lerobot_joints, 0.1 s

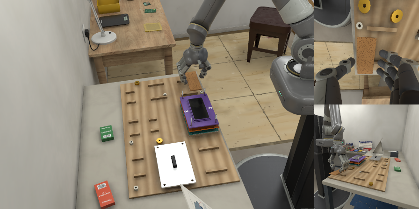R joints 25 30 -5 123 -13 22 -37, 467 -255 56, 7 -14 -99, 99 16 5, 65, tips 0 -45 176, 30 43 178, 0 43 178, -30 43 178. Torso joints 813. Base. Camera 560 1025 966, 6 -76 -65, -100 -2 -7
{"j1.pos": 24.8, "j2.pos": 30.5, "j3.pos": -5.1, "j4.pos": 122.8, "j5.pos": -12.6, "j6.pos": 22.4, "j7.pos": -37.3, "grip.pos": 43, "thumb_x.pos": 0.0, "thumb_y.pos": -45.4, "thumb_z.pos": 175.9, "index_x.pos": 30.3, "index_y.pos": 42.9, "index_z.pos": 178.0, "middle_x.pos": 0.0, "middle_y.pos": 42.6, "middle_z.pos": 178.1, "ring_x.pos": -30.3, "ring_y.pos": 43.1, "ring_z.pos": 178.0, "t1.pos": 813.0, "forward.pos": 0.0, "left.pos": 0.0, "turn_left.pos": 0.0}

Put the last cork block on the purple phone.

{"j1.pos": 24.9, "j2.pos": 31.8, "j3.pos": -5.1, "j4.pos": 122.6, "j5.pos": -12.3, "j6.pos": 21.0, "j7.pos": -37.0, "grip.pos": 43, "thumb_x.pos": 0.0, "thumb_y.pos": -45.0, "thumb_z.pos": 176.3, "index_x.pos": 30.3, "index_y.pos": 43.6, "index_z.pos": 178.0, "middle_x.pos": 0.0, "middle_y.pos": 43.6, "middle_z.pos": 178.0, "ring_x.pos": -30.3, "ring_y.pos": 43.7, "ring_z.pos": 178.2, "t1.pos": 813.0, "forward.pos": -0.1, "left.pos": 0.0, "turn_left.pos": 0.0}
